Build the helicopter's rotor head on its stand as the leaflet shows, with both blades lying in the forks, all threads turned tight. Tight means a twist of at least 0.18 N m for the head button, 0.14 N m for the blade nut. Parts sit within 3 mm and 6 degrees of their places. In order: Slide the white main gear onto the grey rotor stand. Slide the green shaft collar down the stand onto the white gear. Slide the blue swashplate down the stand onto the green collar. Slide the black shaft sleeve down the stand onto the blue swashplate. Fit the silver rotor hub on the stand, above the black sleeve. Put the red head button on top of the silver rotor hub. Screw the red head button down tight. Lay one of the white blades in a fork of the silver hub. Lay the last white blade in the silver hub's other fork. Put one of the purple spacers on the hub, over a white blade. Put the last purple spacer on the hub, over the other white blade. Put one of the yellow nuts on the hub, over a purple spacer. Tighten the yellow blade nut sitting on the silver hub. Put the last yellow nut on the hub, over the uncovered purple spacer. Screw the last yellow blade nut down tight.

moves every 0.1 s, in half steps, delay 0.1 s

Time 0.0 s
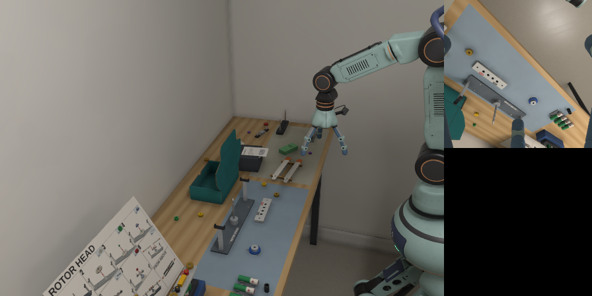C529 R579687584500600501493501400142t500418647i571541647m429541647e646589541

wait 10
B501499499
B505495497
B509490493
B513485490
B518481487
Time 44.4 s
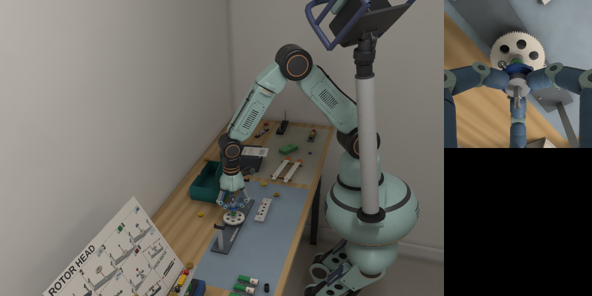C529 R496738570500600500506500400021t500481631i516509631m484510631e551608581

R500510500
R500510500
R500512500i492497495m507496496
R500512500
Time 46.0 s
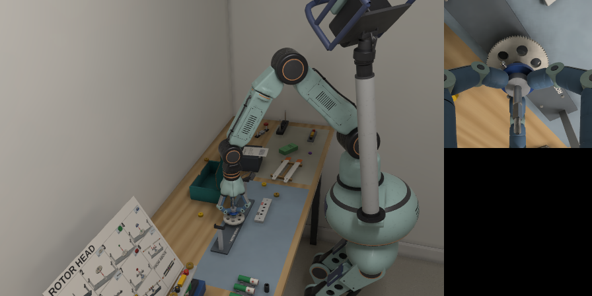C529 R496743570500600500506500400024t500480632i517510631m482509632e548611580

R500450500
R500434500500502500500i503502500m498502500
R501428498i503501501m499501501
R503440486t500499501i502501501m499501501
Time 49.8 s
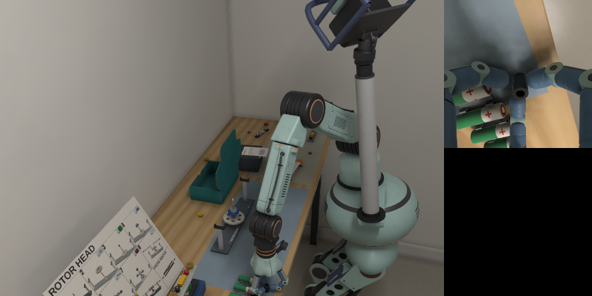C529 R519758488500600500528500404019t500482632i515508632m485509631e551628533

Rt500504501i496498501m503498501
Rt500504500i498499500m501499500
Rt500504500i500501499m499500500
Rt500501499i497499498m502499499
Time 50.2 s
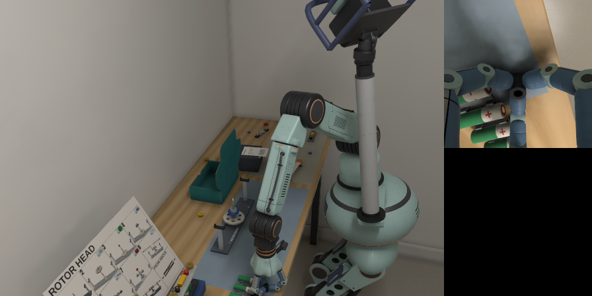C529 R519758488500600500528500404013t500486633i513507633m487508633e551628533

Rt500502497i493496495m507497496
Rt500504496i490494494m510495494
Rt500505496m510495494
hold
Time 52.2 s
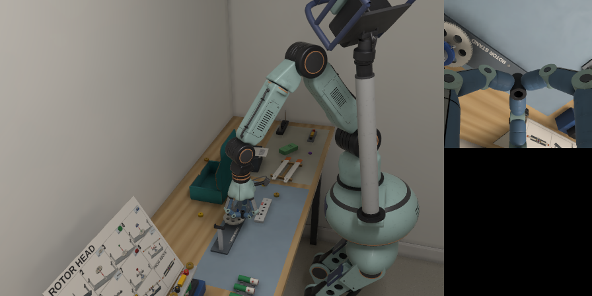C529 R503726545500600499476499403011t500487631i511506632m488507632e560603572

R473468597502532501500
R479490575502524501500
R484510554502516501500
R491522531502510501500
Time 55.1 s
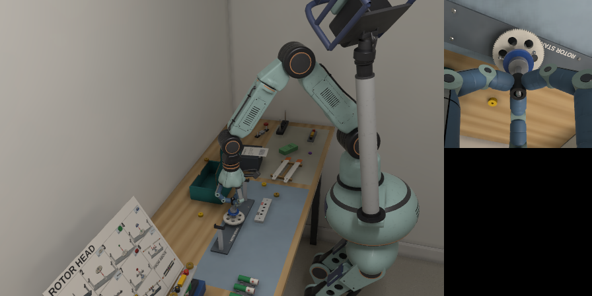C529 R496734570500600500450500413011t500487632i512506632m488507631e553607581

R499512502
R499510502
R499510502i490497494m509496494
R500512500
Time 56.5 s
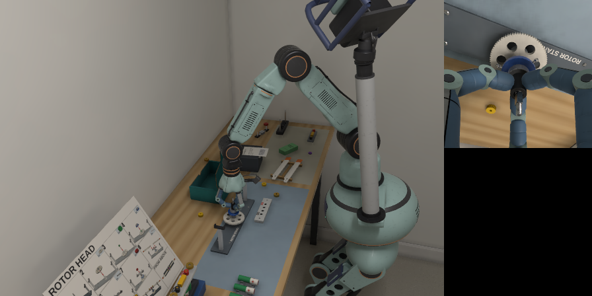C529 R496739570500600500450500413012t500487632i512506633m488507632e550609581

R498466499t500493500i506504499m495503499
R500450500500502500500i506504499m495503500
R502442505501504498500i503502500m497502501
R508442514501506498500t500495500i504503501m495502501
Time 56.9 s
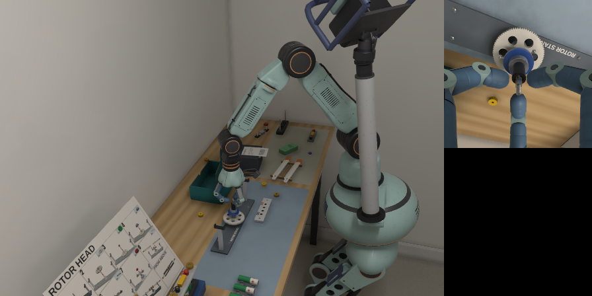C529 R496732570499600500450500414024t500480632i518510632m483510631e554606581

R520452533500514500500t500492501i506504501m493504501
R536460554500522500500
R549462576500530500500t500496500m496502500
R559462590500538500500
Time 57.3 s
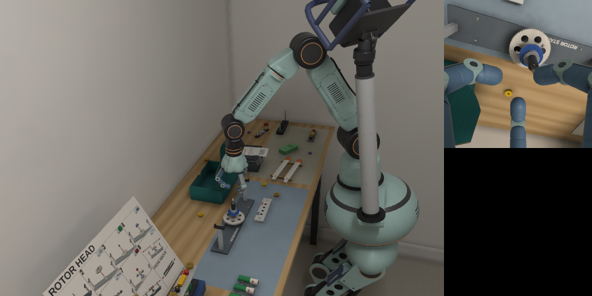C529 R501721578500600501441500419038t500473633i523514633m477514633e564599585

R564464598501546498500
R568464606501554498500
R566464612501558498500
R558466613501560498500
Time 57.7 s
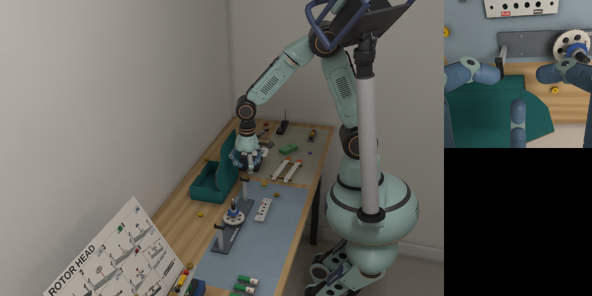C529 R514713599500600500418500443041t500471632i525514633m475514633e579593591

R548466618501562498500
R532464621501562498500
R516462625503560499500
R501464630503558499500
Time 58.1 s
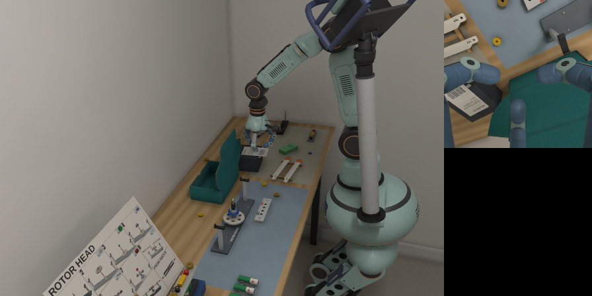C529 R525705624499600499401499486041t500471632i525514633m475514633e587591593

R484464630503550499500
R468466627501542498500
R453468623501536498500
R441472619503532499500
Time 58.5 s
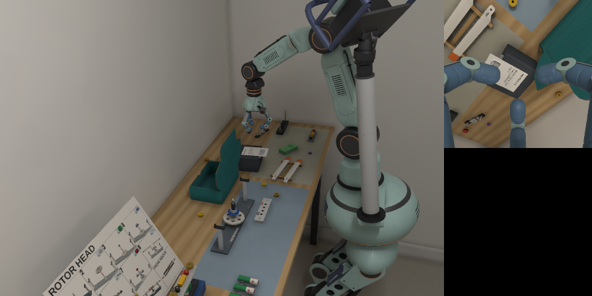C529 R522697652500600499403500524041t500471632i525514633m475514633e580594602

R436488615503528499500
R438508609502524501500
R445538597502522501500
R453568583502518501500
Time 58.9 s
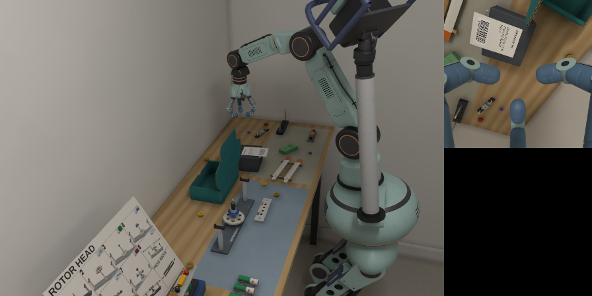C529 R509694676501600499410501544041t500471632i525514633m475514633e567605618

R461596565502516501500
R472614547502516501500
R483618530502514501500
R489612517502510501500
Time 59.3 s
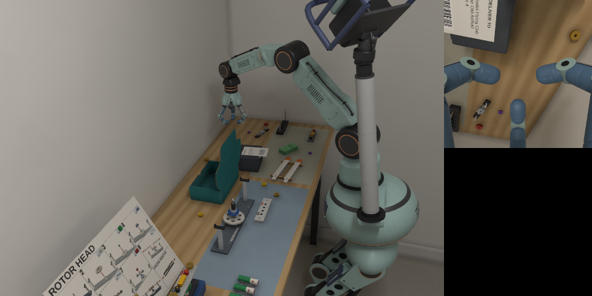C529 R501712691501600499417501556041t500471632i525514633m475514633e556621632

R493594506502508501500
R497572501
R500548500501502503500
R500530500501502503500
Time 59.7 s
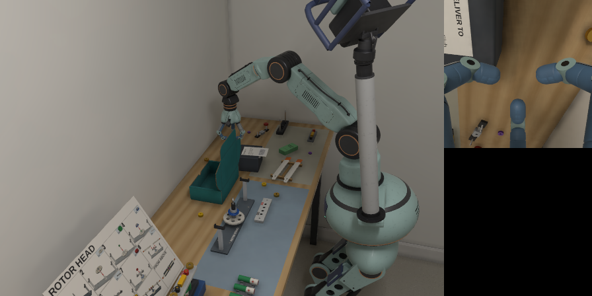C529 R499733694501600499421501561041t500471632i525514633m475514633e551631637

R500514500
hold
hold
hold
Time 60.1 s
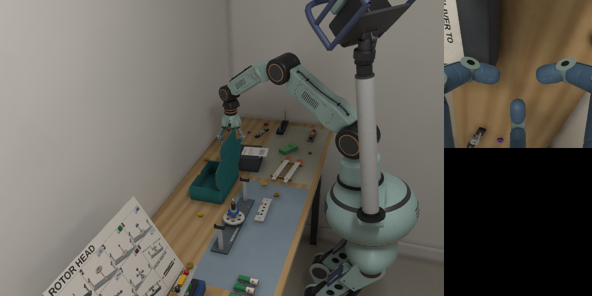C529 R499737694500600500421500562041t500471632i525514633m475514633e551633638

B500499500
B499496500
B498492500
B498487500
B497483500
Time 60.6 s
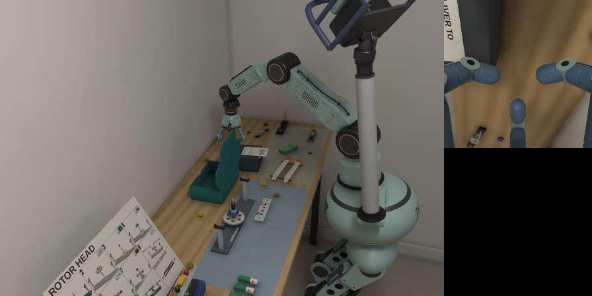C529 R500737695500600500421500562041t500471632i525514633m475514633e552633639

B496480500
B496476500
B495473501
B494471501
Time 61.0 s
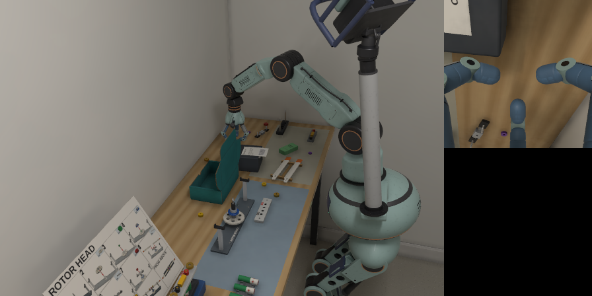C529 R504737703500600500421500562041t500471632i525514633m475514633e556633647

B494469500
B494466500
B493464500
B493463500
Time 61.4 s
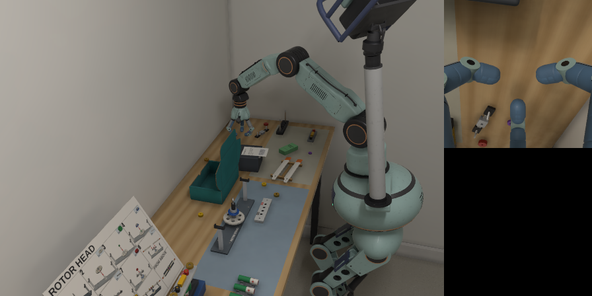C529 R511737714500600500421500562041t500471632i525514633m475514633e563633659

B493462500
B493462501
B493463501
B493463500
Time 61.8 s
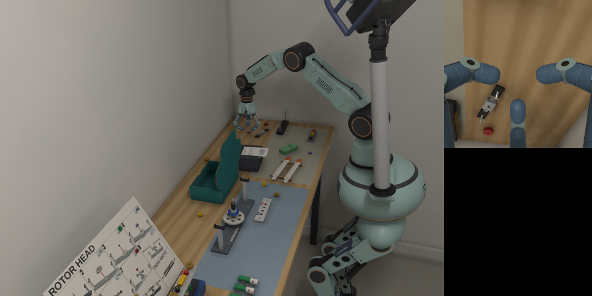C529 R520737729500600500421500562041t500471632i525514633m475514633e572633673

B493464500
B493466500
B494468500
B495471500
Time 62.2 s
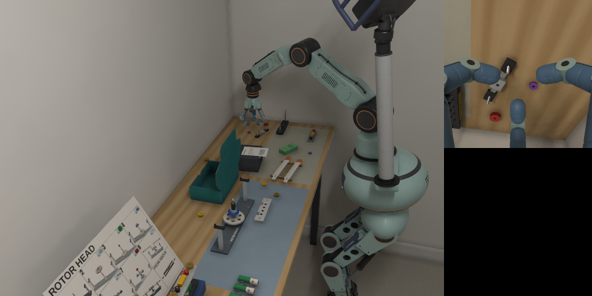C529 R528737743500600500421500562041t500471632i525514633m475514633e580633687

B495474501
B495477501
B496480500
B497483500
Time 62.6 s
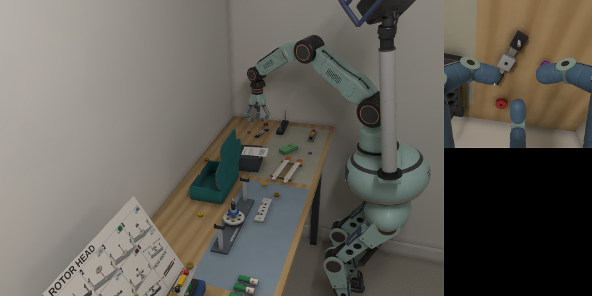C529 R534737753500600500421500561041t500471632i525514633m475514633e586633697

B498488500
B498492500
hold
hold
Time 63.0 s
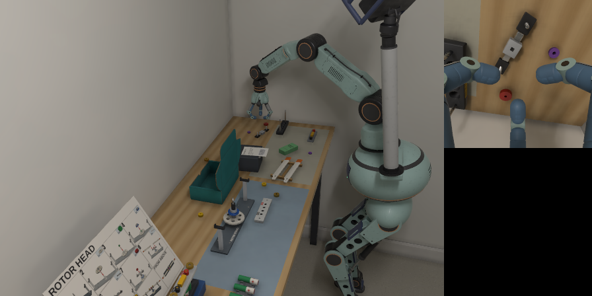C529 R537737758500600500421500561041t500471632i525514633m475514633e589633702

hold
hold
hold
R503506499
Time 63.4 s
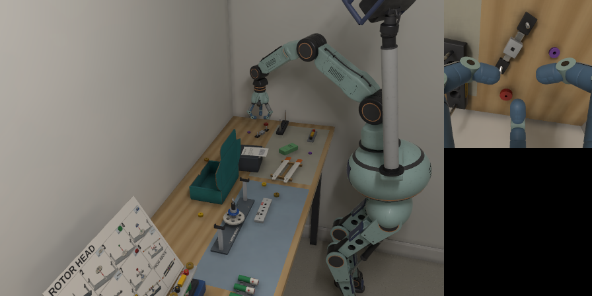C529 R537737758500600500421500561041t500471632i525514633m475514633e589633702

R503516497
R505532493
R507546492500502500500
R507554494
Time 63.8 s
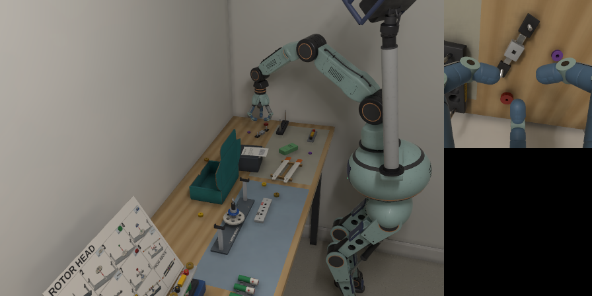C529 R538741757500600500421500561041t500471632i525514633m475514633e588634703

R504556495
R501552496
R500544500500502500500
R500536500
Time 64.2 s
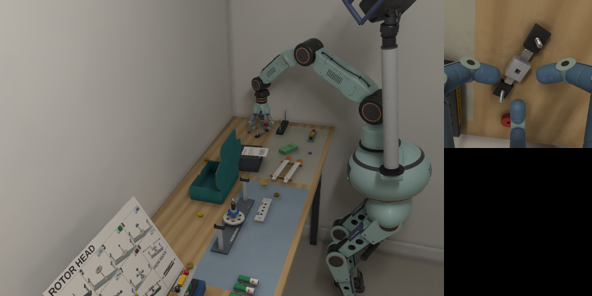C529 R539752756500600500422500562041t500471632i525514633m475514633e586639705

R500526500
R500518500
R500510500
R500504500
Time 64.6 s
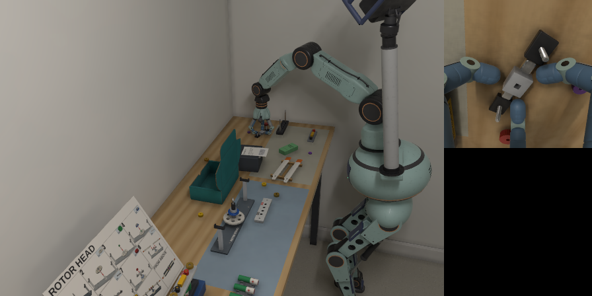C529 R539759756500600500422500563041t500471632i525514633m475514633e585643706

hold
Rt500506500i495497500m504498500
hold
Ri495497500m504498500
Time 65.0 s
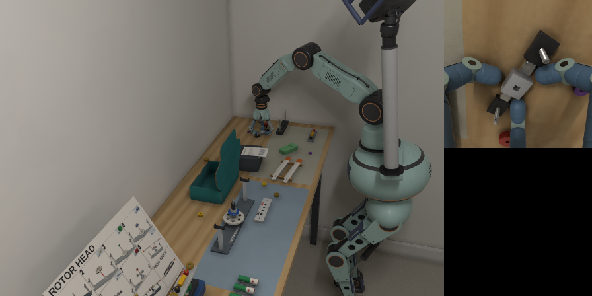C529 R539759756500600500422500563036t500474633i523513633m477513633e585643706

Rt500503500i495497500m504497500
Rt500502500i495497499m504497500
Rt500503500i495497499m504497500
Rt500499499i498499498m502499499
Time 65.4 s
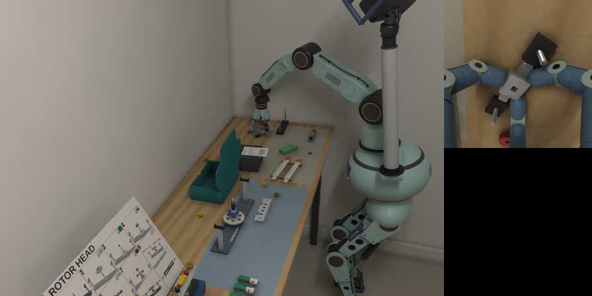C529 R539759756500600500422500563027t500478633i518510633m481511633e585643706

Rt500502498i495497497m505498497
Rt500505497i492495495m508496495
Rt500506497i491495495m509496495
Ri493496495m507495495
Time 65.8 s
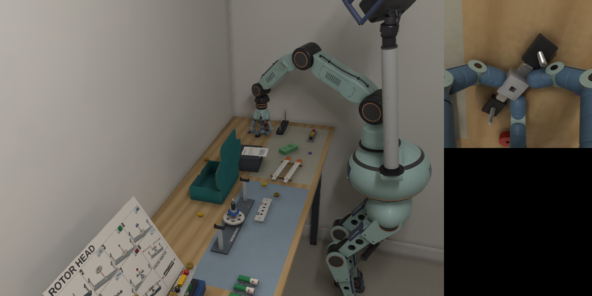C529 R539759756500600500422500563025t500478632i516509632m483510632e585643706

hold
hold
R500492500i494495496
R500480500
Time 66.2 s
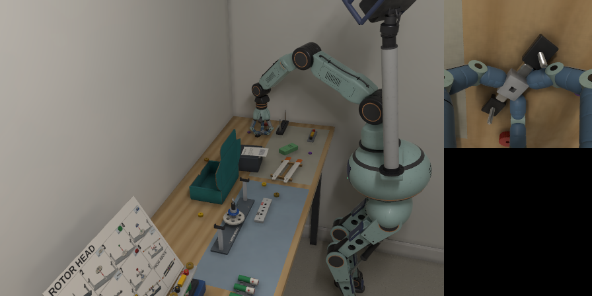C529 R539759756500600500422500563024t500478632i516509632m482510632e585643706

R500462496
R500444489
R499430468500502500500
R498426442
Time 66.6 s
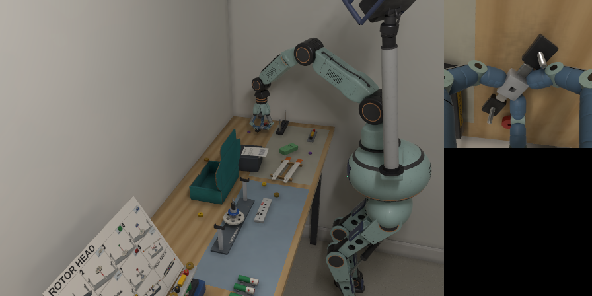C529 R539750754500600500422500563024t500478632i516509632m482510632e587638704

R495430411500498500500
R493440387500496500500
R492454371499494497500
R491468367499492497500t500506497m507494495
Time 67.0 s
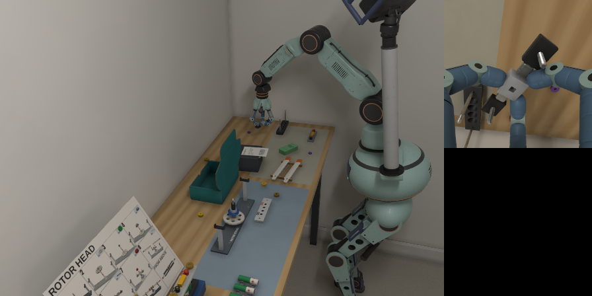C529 R538736734499600501421499562024t500478632i516509632m482510632e590622691

R492478365498492499500
R494482361498492499500
R491486362498490499500
R488488364498488499500
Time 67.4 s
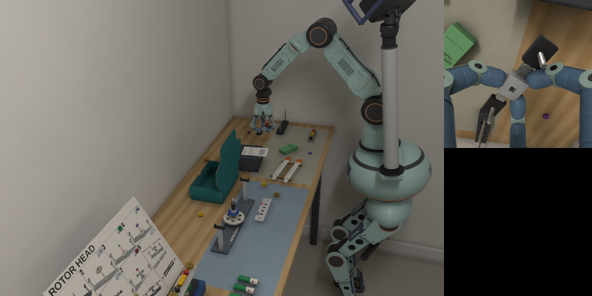C529 R536731704500600501418499557024t500478632i516509632m482510632e593611676

R484488364498486499500
R479488366498486499500i495495497m506493495
R475488365498486499500
R471488364498486499500
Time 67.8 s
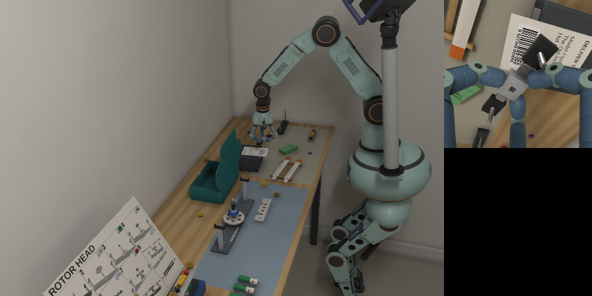C529 R532728671500600501412499547024t500478632i516509632m482510632e594606660

R467488364498486499500
R464488365498488499500
R459490368497490501500
R455490368497492501500
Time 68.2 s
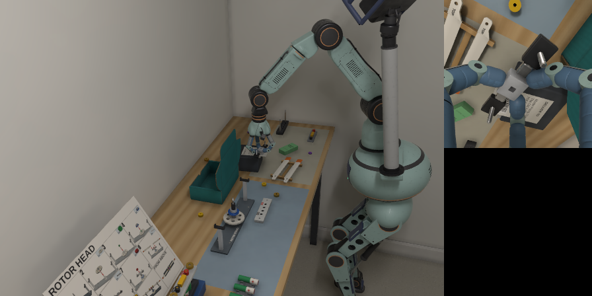C529 R526725645500600501408500540024t500478632i516509632m482510632e592606651

R453488372498494499500
R449488372498494499500
R444490373
R443490372
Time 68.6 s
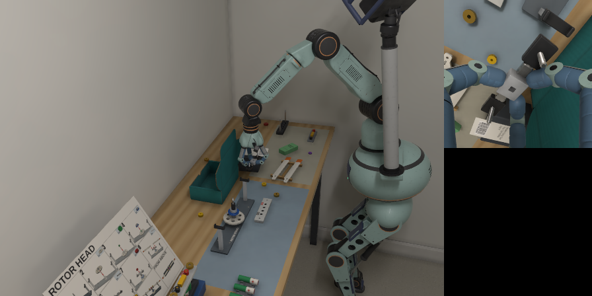C529 R516723617500600501406500535024t500478632i516509632m482510632e586612639

R444492375
R444496379t500506496i496495497
R449502385
R452506393
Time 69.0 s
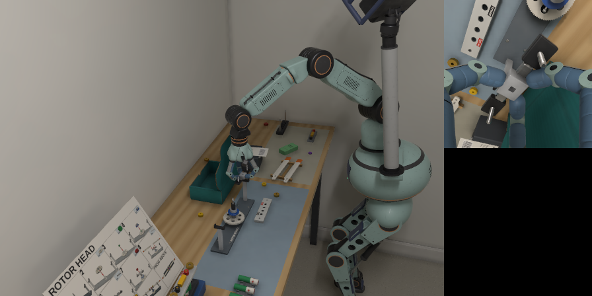C529 R504721590501600501406500535024t500478632i516509632m482509632e578624625

R460512413
R470518438
R482520461
R491518484
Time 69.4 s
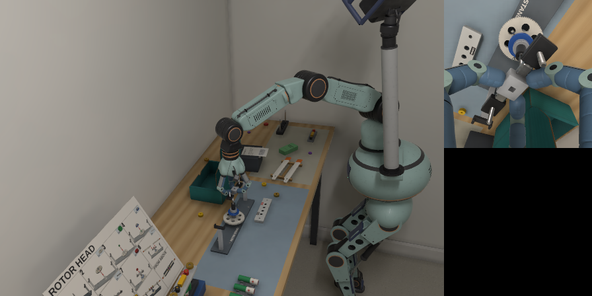C529 R496724572501600501406500535024t500478632i516509632m482509632e571641613

R496510494
hold
hold
Rt500507496i497495498
hold
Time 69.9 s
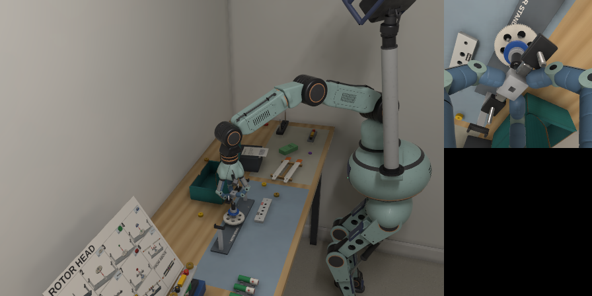C529 R496726571500600500406500535024t500478632i516509632m482509632e570645611

R497502501500494500500
R496506500500490500500t500506497i498497498m504494496
R496508500502488501500t500504497i498498499m503495497
R497508501502488501500t500505497
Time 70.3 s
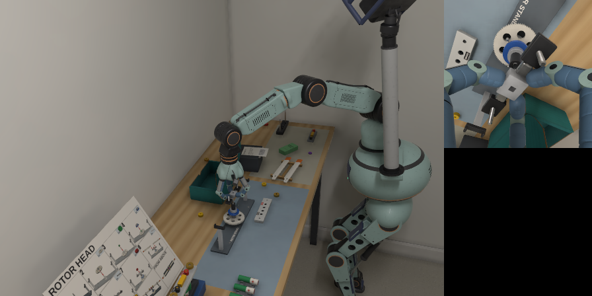C529 R495727571500600500405500532024t500478632i517508632m482509632e570646611

R498508499
R500506500500498500500m503496497
R500506500
R500506500
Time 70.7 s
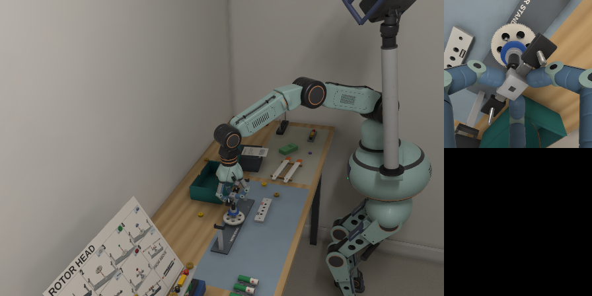C529 R495728571500600501404500527025t500477632i517509632m482509632e569647611

R500506500
R500506500
R500508500
R500510500
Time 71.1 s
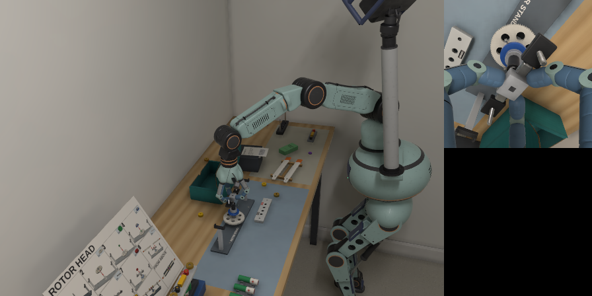C529 R495730571500600501404499526025t500477632i517509632m482509631e569647611

R500510500
R500510500
R500510500
R500512500
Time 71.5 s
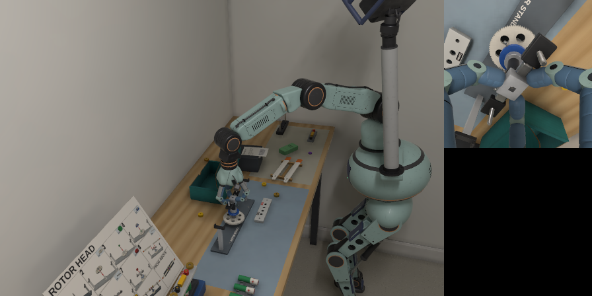C529 R495732571500600501404499526025t500477631i517509632m482509631e569648610

R500512500
R500512500
hold
hold
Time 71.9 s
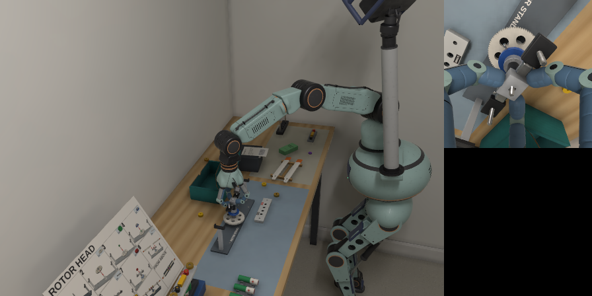C529 R495734571500600501404499526025t500477631i517509632m482509631e568650610

Ri498496498m503496498
hold
hold
Rt500503499i499498499m501498499
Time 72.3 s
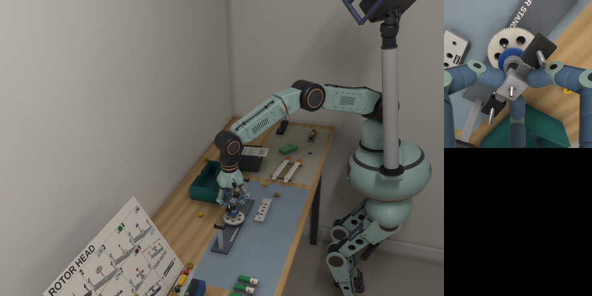C529 R495734571500600501404499526025t500477631i517508632m482509631e568650610

R500498500t500501500i500501500m500499500
R500490500t500498500i502501500m498501500
R500482500t500496500i504502500m496502500
R500464500t500495500i504502500m496502500
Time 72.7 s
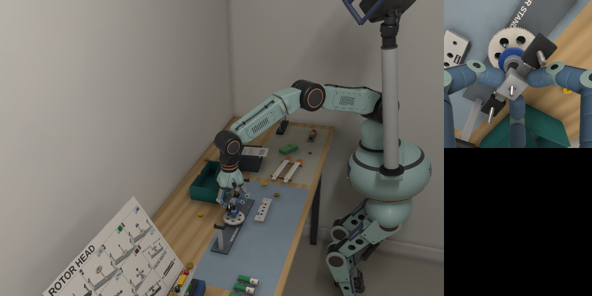C529 R495734571500600501404500526027t500476632i517510633m481510632e569649610

R500450504t500497500i505503500m497502500
R508448520501496498500t500499500i504503500m498502500
R517456540501494498500
R529466566500494500500m499501501
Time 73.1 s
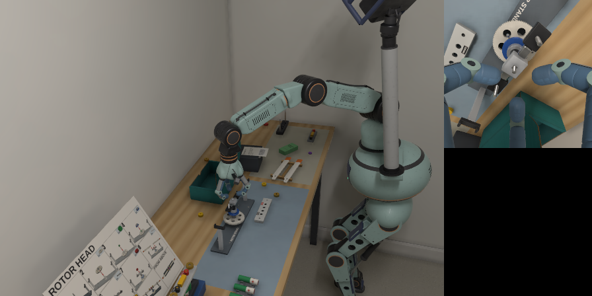C529 R495724572500600501403500525037t500472632i523512632m478512632e570644612

R539478591500492500500t500501501m499501501
R548488612500490500500
R552496619501488498500
R556502625501486498500
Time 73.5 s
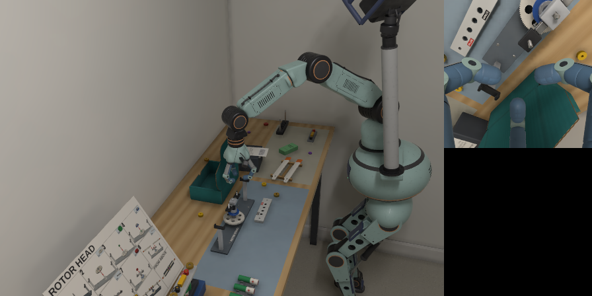C529 R503719591499600501402499519038t500473633i524513632m477513633e577625624

R557506630501486498500
R556510627501486498500
R554512626501488498500
R552514626501488498500
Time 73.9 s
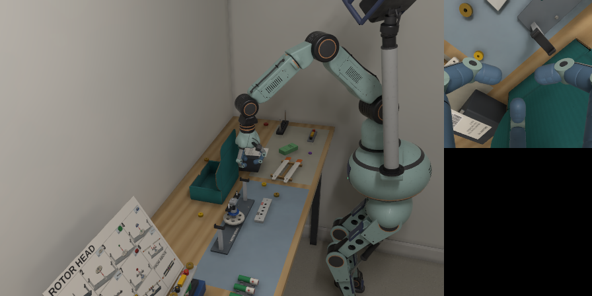C529 R516721622500600500400500507038t500473633i524513632m476513633e588610642

R549514627501488498500
R546514630500490500500
R543514631502492501500
R540512628503494499500
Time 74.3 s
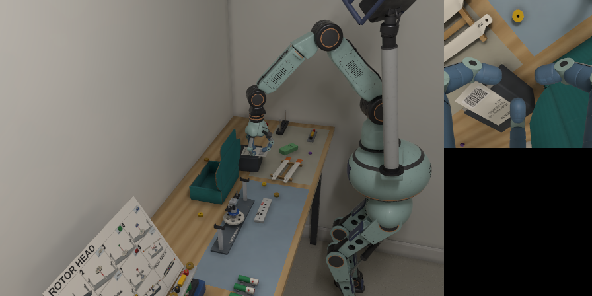C529 R525724647500600500400500500038t500473633i524513632m476513633e592606651

R537514631503494499500
R533514631501494498500
R530514633501494498500
R527514634502494501500
